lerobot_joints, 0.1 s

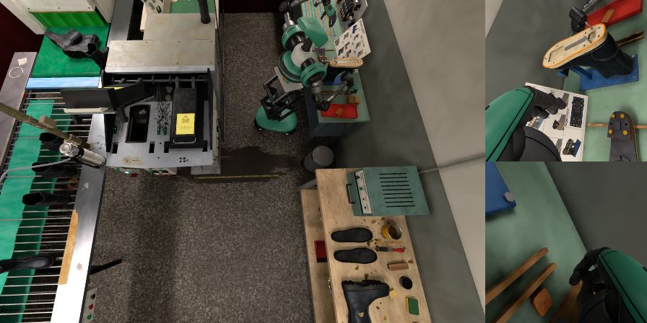R joints 25 36 -23 105 9 -80 21, 540 -300 820, -2 -33 -94, 100 -2 -1, 25, tips 16 19 107, 16 75 108, 6 44 74, -10 40 66, -22 39 60. L joints 97 84 -56 116 120 -83 -36, 396 274 1168, 20 5 -98, -31 95 -2, 96, tips 15 12 123, 21 -105 125, 4 -106 125, -12 -107 121, -28 -104 102. Torso joints 249. Base. Camera -873 -1035 2448, 10 25 -96, 94 -33 1
{"right_j1.pos": 24.9, "right_j2.pos": 35.9, "right_j3.pos": -23.0, "right_j4.pos": 105.1, "right_j5.pos": 8.9, "right_j6.pos": -80.2, "right_j7.pos": 21.4, "right_grip.pos": 27, "right_thumb_x.pos": 16.0, "right_thumb_y.pos": 18.9, "right_thumb_z.pos": 106.5, "right_index_x.pos": 16.2, "right_index_y.pos": 75.2, "right_index_z.pos": 107.6, "right_middle_x.pos": 6.1, "right_middle_y.pos": 43.6, "right_middle_z.pos": 74.2, "right_ring_x.pos": -9.6, "right_ring_y.pos": 39.7, "right_ring_z.pos": 65.8, "right_little_x.pos": -21.6, "right_little_y.pos": 39.4, "right_little_z.pos": 59.9, "left_j1.pos": 97.5, "left_j2.pos": 84.3, "left_j3.pos": -55.8, "left_j4.pos": 115.9, "left_j5.pos": 119.9, "left_j6.pos": -83.3, "left_j7.pos": -36.5, "left_grip.pos": 100, "left_thumb_x.pos": 15.4, "left_thumb_y.pos": 12.4, "left_thumb_z.pos": 122.9, "left_index_x.pos": 20.8, "left_index_y.pos": -104.7, "left_index_z.pos": 124.6, "left_middle_x.pos": 3.9, "left_middle_y.pos": -106.3, "left_middle_z.pos": 125.3, "left_ring_x.pos": -12.3, "left_ring_y.pos": -107.0, "left_ring_z.pos": 121.3, "left_little_x.pos": -27.9, "left_little_y.pos": -104.1, "left_little_z.pos": 101.7, "t1.pos": 248.8, "forward.pos": 0.0, "left.pos": 0.0, "turn_left.pos": 0.0}

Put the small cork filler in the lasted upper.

{"right_j1.pos": 24.2, "right_j2.pos": 35.5, "right_j3.pos": -23.3, "right_j4.pos": 103.9, "right_j5.pos": 8.0, "right_j6.pos": -78.3, "right_j7.pos": 21.9, "right_grip.pos": 27, "right_thumb_x.pos": 16.1, "right_thumb_y.pos": 18.6, "right_thumb_z.pos": 106.5, "right_index_x.pos": 16.0, "right_index_y.pos": 75.4, "right_index_z.pos": 107.6, "right_middle_x.pos": 6.1, "right_middle_y.pos": 43.6, "right_middle_z.pos": 74.3, "right_ring_x.pos": -9.7, "right_ring_y.pos": 39.7, "right_ring_z.pos": 65.9, "right_little_x.pos": -21.4, "right_little_y.pos": 39.4, "right_little_z.pos": 60.0, "left_j1.pos": 97.5, "left_j2.pos": 84.3, "left_j3.pos": -55.8, "left_j4.pos": 115.9, "left_j5.pos": 120.0, "left_j6.pos": -83.3, "left_j7.pos": -36.5, "left_grip.pos": 100, "left_thumb_x.pos": 15.5, "left_thumb_y.pos": 12.6, "left_thumb_z.pos": 123.3, "left_index_x.pos": 20.5, "left_index_y.pos": -105.5, "left_index_z.pos": 124.3, "left_middle_x.pos": 4.4, "left_middle_y.pos": -106.1, "left_middle_z.pos": 125.0, "left_ring_x.pos": -12.3, "left_ring_y.pos": -107.0, "left_ring_z.pos": 121.3, "left_little_x.pos": -28.0, "left_little_y.pos": -104.1, "left_little_z.pos": 101.7, "t1.pos": 248.8, "forward.pos": 0.1, "left.pos": 0.0, "turn_left.pos": 0.0}
